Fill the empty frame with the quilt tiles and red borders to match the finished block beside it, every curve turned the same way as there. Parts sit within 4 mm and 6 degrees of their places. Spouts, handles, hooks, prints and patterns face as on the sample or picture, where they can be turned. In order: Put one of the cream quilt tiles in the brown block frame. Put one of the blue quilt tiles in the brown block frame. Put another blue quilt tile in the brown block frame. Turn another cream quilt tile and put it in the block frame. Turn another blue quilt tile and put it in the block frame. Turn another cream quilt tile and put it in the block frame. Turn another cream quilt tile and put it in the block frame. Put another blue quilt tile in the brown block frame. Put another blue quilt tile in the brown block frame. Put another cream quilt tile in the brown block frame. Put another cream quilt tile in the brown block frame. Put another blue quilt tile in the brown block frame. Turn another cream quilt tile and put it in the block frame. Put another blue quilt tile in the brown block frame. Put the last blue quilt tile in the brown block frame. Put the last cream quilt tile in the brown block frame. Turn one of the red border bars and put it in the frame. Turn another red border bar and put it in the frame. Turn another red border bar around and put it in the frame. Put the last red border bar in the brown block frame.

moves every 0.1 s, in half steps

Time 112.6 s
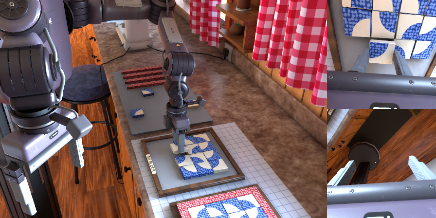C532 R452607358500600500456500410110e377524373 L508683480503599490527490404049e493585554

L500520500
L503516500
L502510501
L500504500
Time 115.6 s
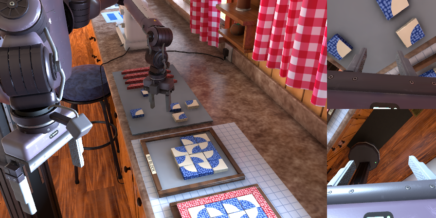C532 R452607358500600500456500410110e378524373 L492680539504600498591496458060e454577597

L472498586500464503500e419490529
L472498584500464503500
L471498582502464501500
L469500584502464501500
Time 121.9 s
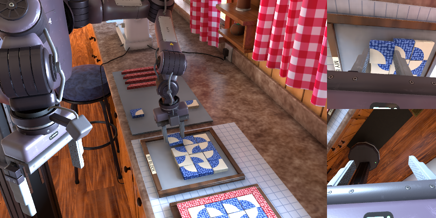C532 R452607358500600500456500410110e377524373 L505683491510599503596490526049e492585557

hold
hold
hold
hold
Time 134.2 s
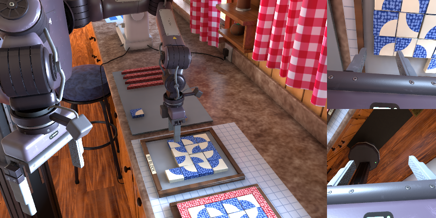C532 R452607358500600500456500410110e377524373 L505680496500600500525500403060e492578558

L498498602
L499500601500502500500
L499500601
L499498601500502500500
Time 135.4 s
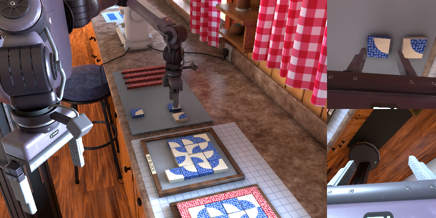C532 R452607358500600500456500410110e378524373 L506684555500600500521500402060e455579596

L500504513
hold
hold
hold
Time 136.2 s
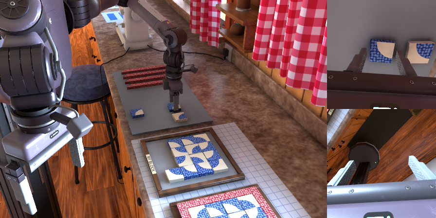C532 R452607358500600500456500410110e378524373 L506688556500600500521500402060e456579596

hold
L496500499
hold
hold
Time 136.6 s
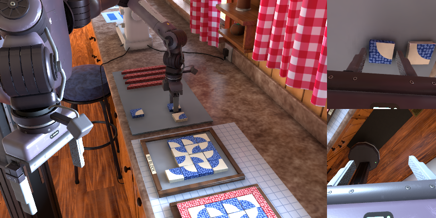C532 R452607358500600500456500410110e378524373 L506689556500600500521500402060e457579595

L497498500500500500484
hold
hold
hold
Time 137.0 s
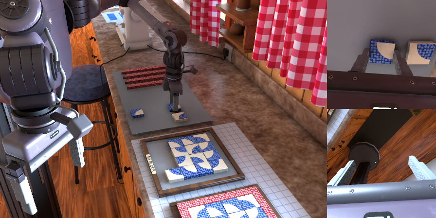C532 R452607358500600500456500410110e378524373 L506689556500600500521500402049e457579595

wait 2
L497496500500500500494
L498488499
L497478495
L495466481
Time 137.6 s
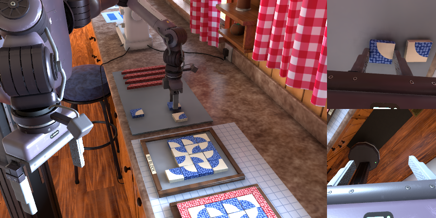C532 R452607358500600500456500410110e378524373 L506686555500600500521500402049e456579596

L495460462
L496464439498500499500
L494472420498498499500
L491484407497498500500
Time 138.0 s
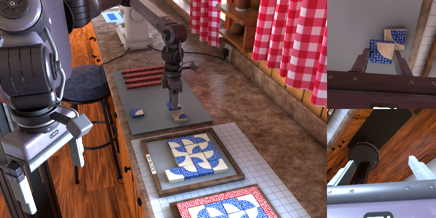C532 R452607358500600500456500410110e378524373 L505679541501600499522499402049e460579594

Re507500501 L491494401497498500500e564494460
L489500400496498499500e569490451
L492498400
L489498400496498499500
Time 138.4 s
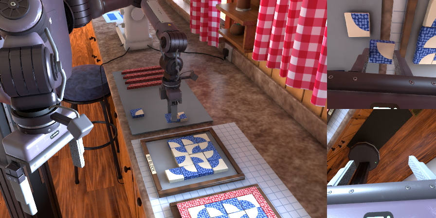C532 R452607358500600500456500410110e378524373 L503679519501600497523497403049e474577584

L491498401496498499500
L491498401496498499500
L491498401496498499500
L491498401496498499500e552500418
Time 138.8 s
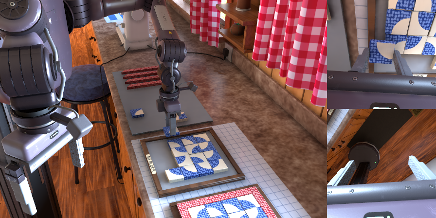C532 R452607358500600500456500410110e378524373 L502679497502600494525494403049e486578569

L491500401
L492502403496498499500
L491506404
L492510413496498499500
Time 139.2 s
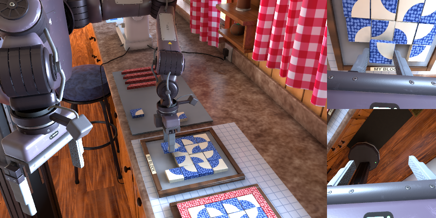C532 R452607358500600500456500410110e377524373 L500680475502600492526491404049e495579550

L492512425
L495512449
L497508469498500499500
L497504487
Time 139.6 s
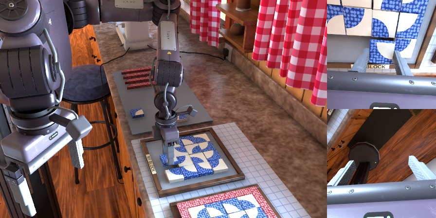C532 R452607358500600500456500410110e377524373 L499683464503600491526490404049e498582539

hold
L499498504
hold
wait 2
L499500504
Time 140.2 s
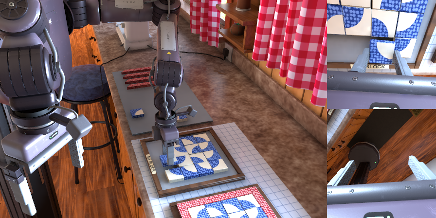C532 R452607358500600500456500410110e377524373 L499683464503600490526490404049e498582538

L501500506
hold
hold
hold
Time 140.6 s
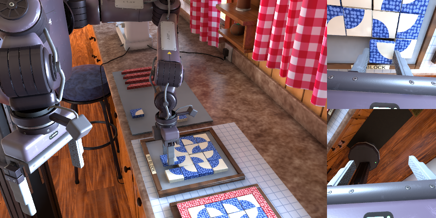C532 R452607358500600500456500410110e377524373 L500683465503600490526490404049e498582539

L499508502e501502493
L497518500e502502486
L500520500e502504486
L503516500e500510490
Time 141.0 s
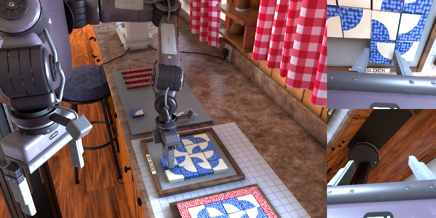C532 R452607358500600500456500410110e377524373 L500687464503600491526490404049e498583537

L502510501
L502504501
hold
hold
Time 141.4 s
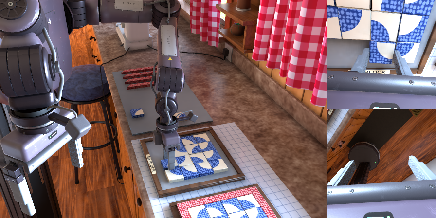C532 R452607358500600500456500410110e377524373 L500687464503600491526490404049e498584537

hold
L500502503500500500511
hold
hold
L499500502
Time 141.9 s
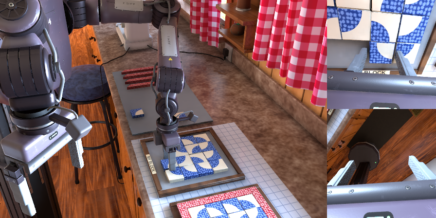C532 R452607358500600500456500410110e378524373 L500688464502600491526491404060e498584537

hold
L496492507
L493482515
L486472533
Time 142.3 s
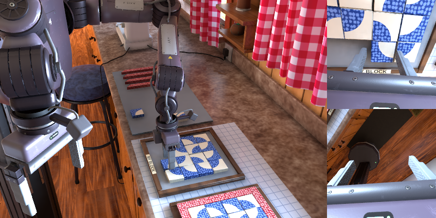C532 R452607358500600500456500410110e377524373 L500686466502600491526490404060e498583539

L478466555502500501500
L469470575503500500500
L463478591503500500500
L461490597503500503500
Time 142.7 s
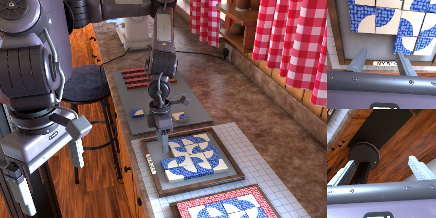C532 R452607358500600500456500410110e377524373 L494680481502600492526492404060e494580554

L461498597504500501500
L458500598504500501500
L459500596504500501500e449494580
L461500597e435494581
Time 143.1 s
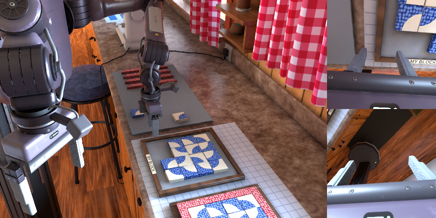C532 R452607358500600500456500410110e378524373 L485680502502600495526495404060e484579573

L459498596504500501500
L458498598
L459500599504500501500
L459506599
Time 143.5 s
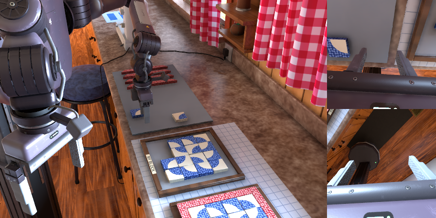C532 R452607358500600500456500410110e378524373 L477679524501600497526497404060e463580592

L460510595504502501500
L462514586
L468518573504500501500
L478516552
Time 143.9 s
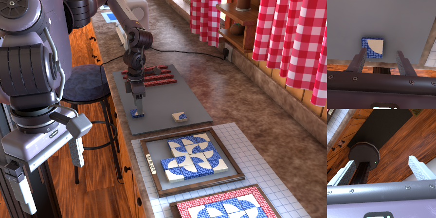C532 R452607358500600500456500410110e378524373 L469683543500600500526500403060e438579602

L487512531
L493506515
hold
hold
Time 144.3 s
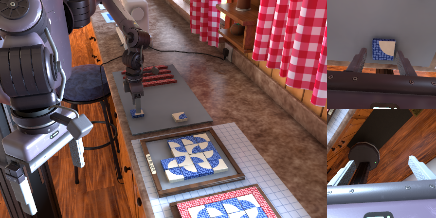C532 R452607358500600500456500410110e378524373 L468684547500600500526500403060e434578602

L497498500
hold
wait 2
L497500497
hold
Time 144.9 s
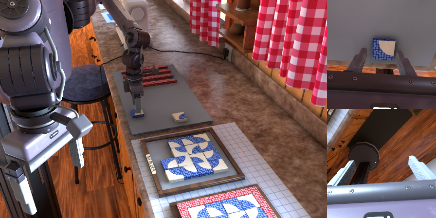C532 R452607358500600500456500410110e378524373 L467684547500600500526500403060e434578602

hold
hold
L498510496500496500500
L499520494500492500500
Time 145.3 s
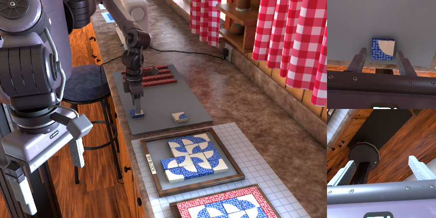C532 R452607358500600500456500410110e378524373 L467685546500600500527500404060e435578602

L500520497500494500500
L497514500
L497508500e517494496
hold
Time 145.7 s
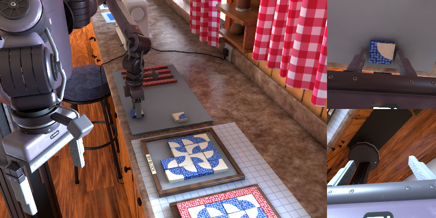C532 R452607358500600500456500410110e378524373 L468689546500600500529500404060e439578601

hold
hold
L497498500500498500484
hold
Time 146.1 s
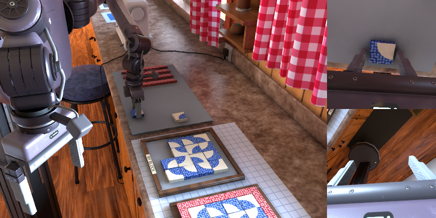C532 R452607358500600500456500410110e378524373 L467689546500600500530500405060e439577601

hold
hold
hold
hold
L498494499500502500494
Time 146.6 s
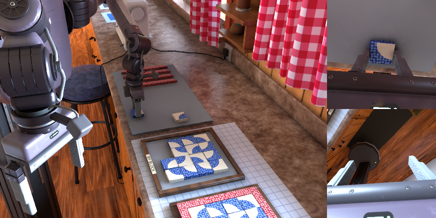C532 R452607358500600500456500410110e378524373 L467689546500600500530500405049e439577601

L498484499
L503472490498500499500
L509462474
L517460452498500499500
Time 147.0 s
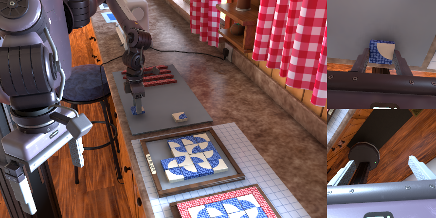C532 R452607358500600500456500410110e378524373 L469682542501600499530499405049e439577601

L528468429497502500500
L536480413496502499500
L540492405496500499500
L539498403496500499500
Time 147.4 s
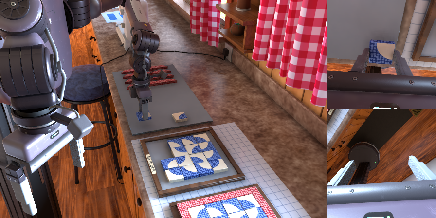C532 R452607358500600500456500410110e378524373 L477679522501600497529497404049e461580593

L539498403494502498500e607498425
L538498401494502498500e596496416
L539498403494502498500
L538500401494502498500
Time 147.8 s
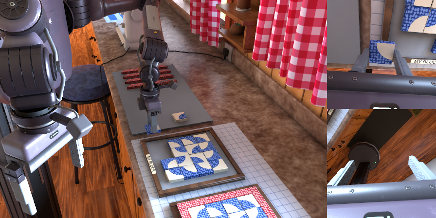C532 R452607358500600500456500410110e378524373 L487679500502600493528493404049e482580576

L541504401494502498500
L537508409494500498500
L534512419496500499500
L524512437496502499500
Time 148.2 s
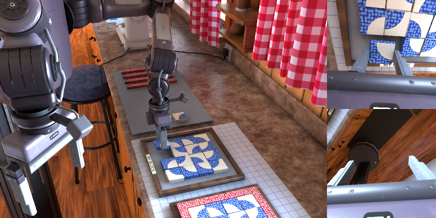C532 R452607358500600500456500410110e378524373 L495681481503599490527489404049e492582557

L515510460
L507506480
hold
hold
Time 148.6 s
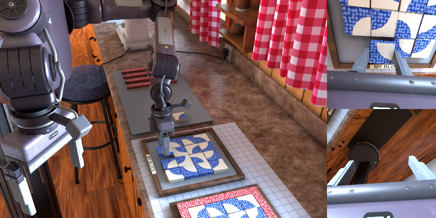C532 R452607358500600500456500410110e377524373 L496683476503599489526488404049e495583552

hold
hold
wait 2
L499498504
L501498506
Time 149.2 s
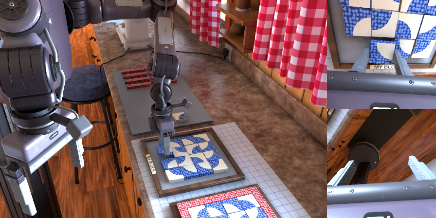C532 R452607358500600500456500410110e377524373 L496683477503599489526488404049e494583552

hold
hold
hold
L497510500
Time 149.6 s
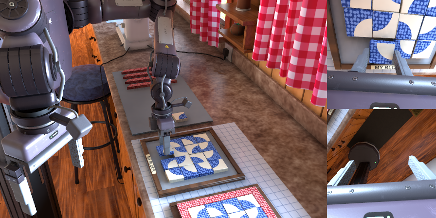C532 R452607358500600500456500410110e377524373 L497683477503599489526488404049e494583553

L497518497
L500518497e504504485
L504514498
L503510500
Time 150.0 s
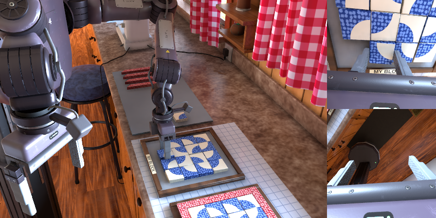C532 R452607358500600500456500410110e377524373 L497687476503599489526489404049e495584551

L499506502
hold
hold
L499500502502500501511
hold
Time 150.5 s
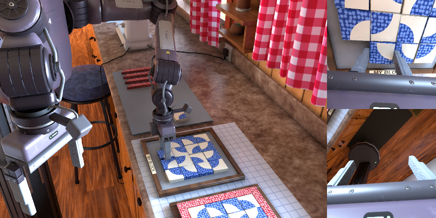C532 R452607358500600500456500410110e377524373 L497687476503599489526489404049e495584550

hold
hold
hold
hold
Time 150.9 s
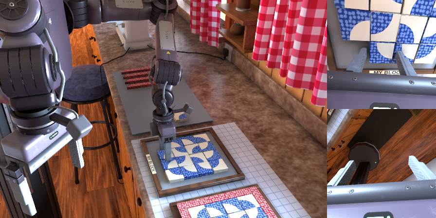C532 R452607358500600500456500410110e377524373 L497688476502599490526489404060e495584550

L499494504
L501488508
L502478523
L505470544503498500500
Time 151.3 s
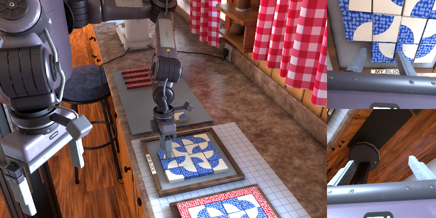C532 R452607358500600500456500410110e377524373 L498685478502599490526489404060e494583553

L513468566
L519474583504498501500
L519484596
L519494599504500501500
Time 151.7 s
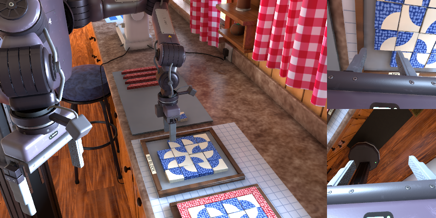C532 R452607358500600500456500410110e377524373 L502680495502600492528492404060e487580567

L520500598506500502500e462490555
L522500596506498502500e462490549
L522500596504498501500
L519506596507498501500
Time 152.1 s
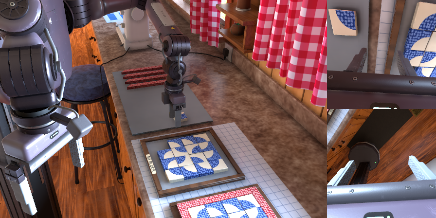C532 R452607358500600500456500410110e378524373 L507680517501600496529496404060e477578580

L519512593
L518516582504498501500
L513516563504498501500
L508514540
